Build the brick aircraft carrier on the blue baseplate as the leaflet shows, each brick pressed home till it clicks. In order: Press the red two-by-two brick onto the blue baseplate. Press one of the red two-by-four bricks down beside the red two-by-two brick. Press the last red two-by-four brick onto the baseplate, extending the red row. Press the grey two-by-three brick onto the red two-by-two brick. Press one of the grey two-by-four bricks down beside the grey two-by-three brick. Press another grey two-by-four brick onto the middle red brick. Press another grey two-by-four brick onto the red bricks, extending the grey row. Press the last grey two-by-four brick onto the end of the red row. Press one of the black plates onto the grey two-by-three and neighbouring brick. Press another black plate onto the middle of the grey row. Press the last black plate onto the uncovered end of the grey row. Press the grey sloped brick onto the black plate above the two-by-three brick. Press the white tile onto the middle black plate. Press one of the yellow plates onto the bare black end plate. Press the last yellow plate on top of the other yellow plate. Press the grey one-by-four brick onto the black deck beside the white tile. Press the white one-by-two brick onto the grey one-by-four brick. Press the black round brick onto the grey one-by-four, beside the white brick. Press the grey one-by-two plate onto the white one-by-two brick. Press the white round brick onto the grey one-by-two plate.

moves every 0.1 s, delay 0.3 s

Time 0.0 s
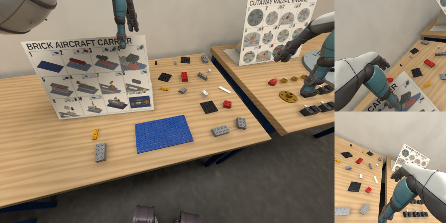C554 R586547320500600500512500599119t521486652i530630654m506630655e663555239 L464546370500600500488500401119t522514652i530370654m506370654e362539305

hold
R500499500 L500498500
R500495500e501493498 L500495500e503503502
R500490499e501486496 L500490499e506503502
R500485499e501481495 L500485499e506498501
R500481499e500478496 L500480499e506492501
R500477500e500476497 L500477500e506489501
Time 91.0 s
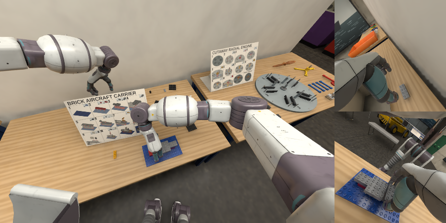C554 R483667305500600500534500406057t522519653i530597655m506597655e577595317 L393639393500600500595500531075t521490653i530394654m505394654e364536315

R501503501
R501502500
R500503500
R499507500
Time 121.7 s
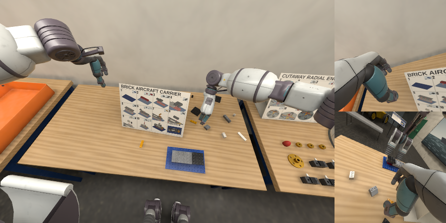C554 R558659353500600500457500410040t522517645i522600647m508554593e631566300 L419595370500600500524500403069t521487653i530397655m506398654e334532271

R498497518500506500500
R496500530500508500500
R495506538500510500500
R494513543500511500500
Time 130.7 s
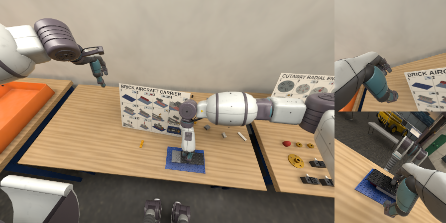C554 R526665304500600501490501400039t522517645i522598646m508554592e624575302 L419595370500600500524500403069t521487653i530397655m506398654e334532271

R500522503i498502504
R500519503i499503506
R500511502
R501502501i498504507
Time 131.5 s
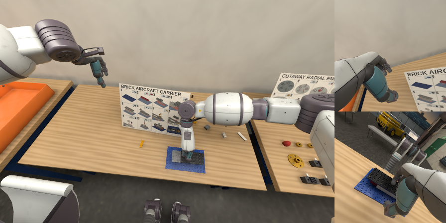C554 R526666304500600497491497400038t522517645i522597647m508554593e624575303 L419595369500600500524500403069t521487653i530397655m506398654e334532272

R500499500i501498497
Ri501497497
hold
hold
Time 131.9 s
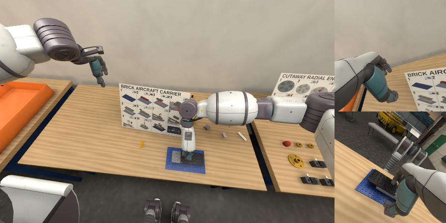C554 R526663304500600501490501400040t522517645i521602649m508554593e625574302 L419594370500600500524500403069t521487653i530397655m506398654e334532272

R504495505500506500500t500499500i500501500
R508490512500511500500i500501501
R515489520500515500500
R519491526500517500500
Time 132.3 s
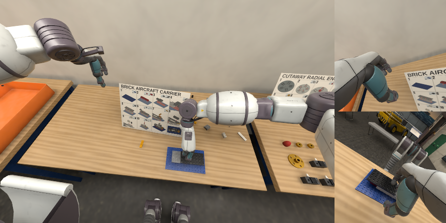C554 R526663304500600501489501401039t522517645i522599646m508554593e626573301 L419595370500600500524500403069t521487653i530397655m506398654e334532271

R522493532500519500500e519489485
R524495535500519501500e517490486
R525496537500518501500
R527497538500518500500
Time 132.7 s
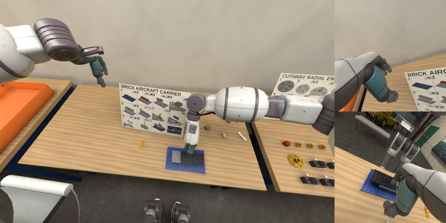C554 R533658314501600501467501406040t522516645i522600647m508554593e634569296 L419595370500600500524500403069t521487653i530397655m506398654e334532271

R527497540500518500500
R528499540500518500500
R529499541501518500500
R529500542501518500500
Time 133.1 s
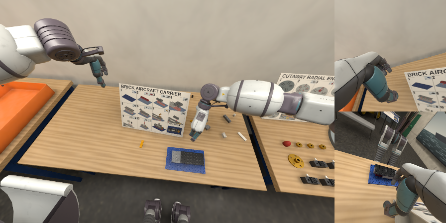C554 R544656330500600500442500419040t522516645i522600647m508554593e639567290 L419594370500600500524500403069t521487653i530397655m506398654e334532271

R528501542501518500500
R529502542501519499500e501497499
R530502542501519499500e500497501
R529502543501518500500e498499503
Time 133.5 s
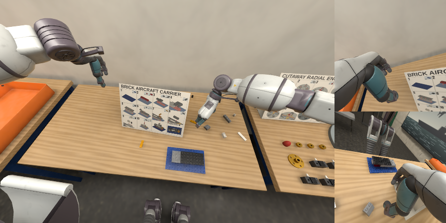C554 R556656348500600500422500437040t522516645i522600647m508554593e641566288 L419594370500600500524500403069t521487653i530397655m506398654e334532271

R529505542501518500500
R528504542501518500500
R528505541501518500500
R528506541501518499500
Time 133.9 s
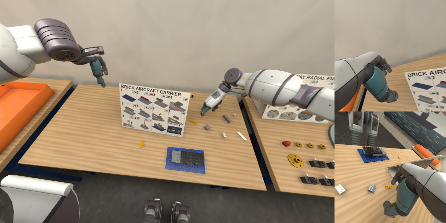C554 R569657366500600500408500461040t522516645i522600647m508554593e641566289 L419595370500600500524500403069t521487653i530397655m506398654e334532272

R528507541501518499500
R526507540501518499500
R526510539501519499500
R524511538501519499500
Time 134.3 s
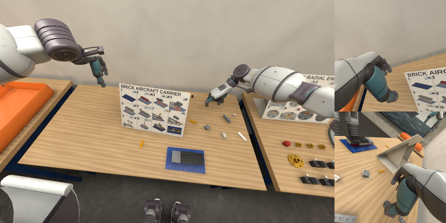C554 R581658384500600499401500487040t522516645i522600647m508554593e637568293 L419595370500600500524500403069t521487653i530397655m506398654e334532272

R523513535501518500500
R521515532501518499500
R518519527501518499500
R513520522501516499500
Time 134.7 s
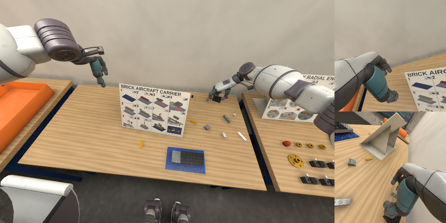C554 R592662401499600499401499515040t522516645i522600647m508554593e630572298 L419595370500600500524500403069t521487653i530397655m506398654e334532272

R507520514501511499500
R503518506501505499500
R500511501
hold
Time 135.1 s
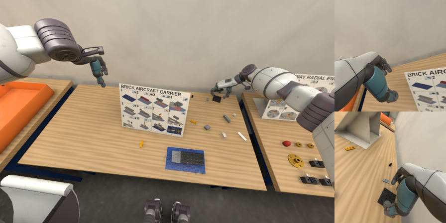C554 R599670411499600499408500539040t522516645i522600647m508554593e623577302 L419595370500600500524500403069t521487653i530397655m506398654e334532272

R499500500
hold
hold
hold
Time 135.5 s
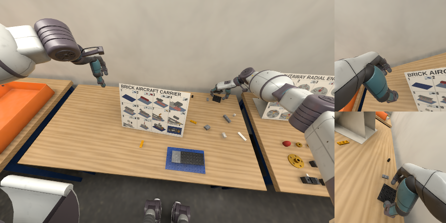C554 R600674412500600500409500541040t522516645i522600647m508554593e622578302 L419595370500600500524500403069t521487653i530397655m506398654e334532271

R500505501501501500500
R501510501501502500500
R500512499
R500511500
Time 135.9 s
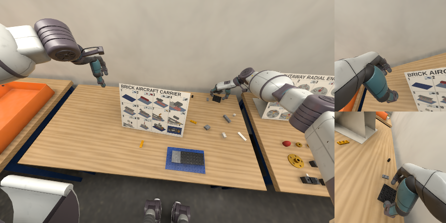C554 R600675412500600500409500541040t522516645i522600647m508554593e622579302 L419595370500600500524500403069t521487653i530397655m506398654e334532272

R499507500
R500504500t500502497i500498497
R500505500t501506492i501495492
R500506500t502505492i502495492
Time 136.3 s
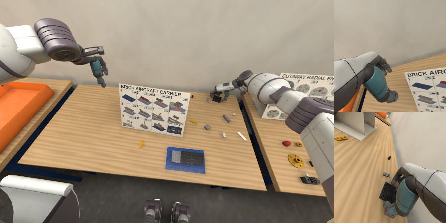C554 R600678413500600501409499543040t522516645i522600647m508554593e621581303 L419595370500600500524500403069t521487653i530397655m506398654e334532272

Rt502505492i502496492
Rt500501502i500499502
R500500500t499502504i500497504m500500497
Rm500500496
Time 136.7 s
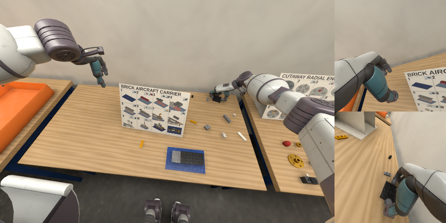C554 R600680412500600500409500542033t524521637i524596639m508554593e620581303 L419595370500600500524500403069t521487653i530397655m506398654e334532271

Rt500504498i501495497
Rm500500496
hold
R500501500
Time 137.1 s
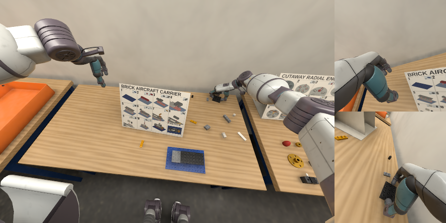C554 R600679413500600501409499543032t523522640i524594642m508554589e620581303 L419595370500600500524500403069t521487653i530397655m506398654e334532272

R500500499
R500498499
R500496500
R499490498t500505499i500495499m500500498
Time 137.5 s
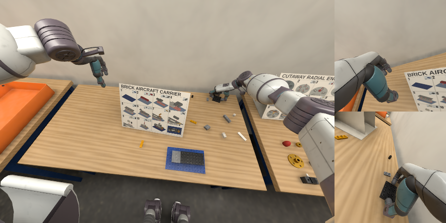C554 R600679412500600500409500542033t524522638i524595639m509554586e620581303 L419595370500600500524500403069t521487653i530397655m506398654e334532272

R496484492500499500500
R491481479500495500500t500507499i500494499m500500497
R485482466500491500500m500500497
R481485458499487501500t501508498i501492498m500500497e531485476
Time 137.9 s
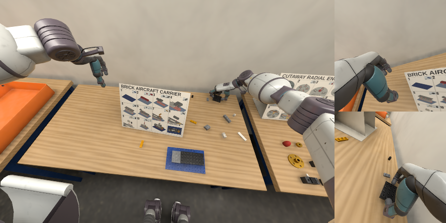C554 R599675411500600501409500542033t523521638i524595639m509554585e624579300 L419595370500600500524500403069t521487653i530397655m506398654e334532271

R479487454499484501500m500501497e526486478
R478490452499482501500
R477490452499481501500t500508498m500501498
R478493453499481501500
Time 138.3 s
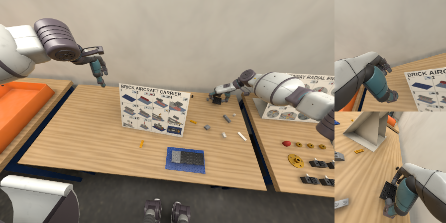C554 R591669394501600501403500525033t524522638i524595639m509555581e638572290 L419595369500600500524500403069t521487653i530397655m506398654e334532272

R479494456499481501500
R479494458498481501500
R478494460498481500500
R478495462499481500500
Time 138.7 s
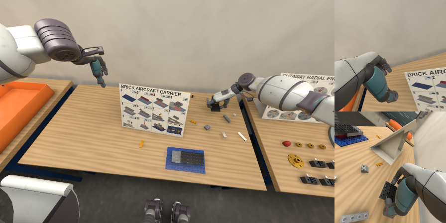C554 R582665375500600502400501498033t524522638i524595639m509556580e645569282 L419595370500600500524500403069t521487653i530397655m506398654e334532272

R478495464499481500500
R477496465498481501500e500496502
R475496466499480501500
R474496467499480500500
